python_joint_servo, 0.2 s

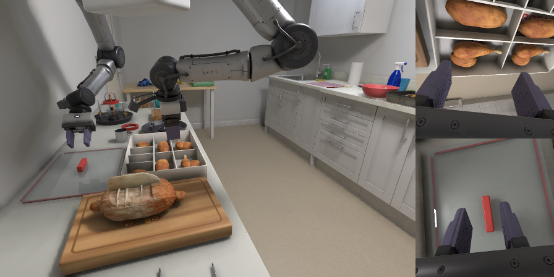R joints -37 20 -20 112 27 -29 146, 198 -138 99, 50 48 -72, 69 -72 0, 40. L joints -19 46 -53 133 24 -84 16, 72 173 170, -22 -13 -97, -70 -66 26, 83. Torso joints 767. Base. Camera 599 613 393, -80 -47 -36, -51 86 -1
right.servo_j([-0.654, 0.350, -0.347, 1.949, 0.473, -0.514, 2.551])
right.gripper.move(0.040)
left.servo_j([-0.330, 0.795, -0.928, 2.326, 0.411, -1.470, 0.273])
left.gripper.move(0.083)
torso.move(0.767)
base.move(0.000, 0.000, 0.000)

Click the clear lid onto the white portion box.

left.servo_j([-0.375, 0.994, -0.848, 2.337, 0.646, -1.308, 0.204])
left.gripper.move(0.094)
